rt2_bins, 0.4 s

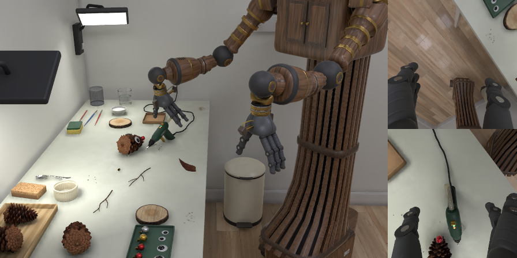R 458 -505 112, -27 -7 -96, -18 98 -2, 126, tips 0 -76 145, 23 101 130, 0 74 147, -23 101 131. L 699 237 264, 0 0 -100, 0 -100 0, 126, tips 0 76 145, 23 -74 147, 0 -74 147, -23 -74 147. Camera 1637 986 860, -62 -68 -39, -74 67 0

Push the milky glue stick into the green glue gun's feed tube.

0 136 129 140 103 109 15 0 128 128 128 128 128 128 128 128 128 128 128 128 128 128 128 128 128 128 0 128 128 128 128 128 128 128 128 128 128 128 128
